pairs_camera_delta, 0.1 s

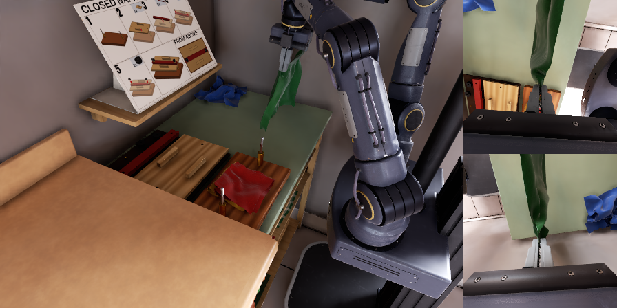R 272 -397 1137, -7 72 69, -87 -38 31, 2. L 166 -278 977, -9 76 64, 91 33 -26, 2. Base. Camera 680, 1 -79 -61

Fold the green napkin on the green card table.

R: position x=+17 y=-31 z=-34 rotation rx=+0.2 ry=+1.0 rz=+1.2 grip=-1 | L: position x=+17 y=-28 z=-33 rotation rx=-0.1 ry=-1.6 rz=-0.4 grip=-1 | base forward=+0 left=+0 turn_left=+0.0
